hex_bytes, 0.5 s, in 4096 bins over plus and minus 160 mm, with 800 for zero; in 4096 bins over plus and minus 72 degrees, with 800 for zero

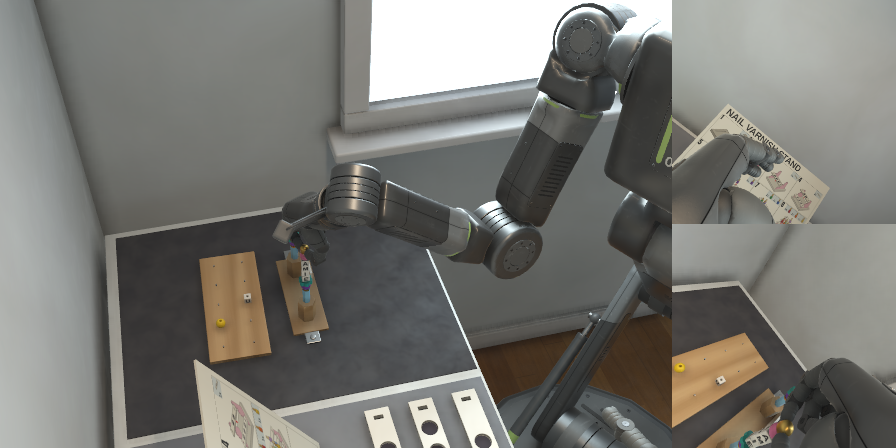R -51 932 865, 0 100 0, -58 0 82, 3, tips 18 32 107, 19 58 109, 6 43 74, -10 40 66, -21 39 59. L 226 702 391, -64 17 75, 76 -1 65, 96, tips 15 12 123, 21 -106 124, 4 -106 125, -13 -107 122, -28 -104 102. Base. Camera 1088, 0 71 71, 100 0 0

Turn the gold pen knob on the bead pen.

81E8167F780680B351FFF8118A97C18277687BD8018017BA8028027B47FC8027CF8008047FC800800800000800800800800800800800800800800800800800800800800800800
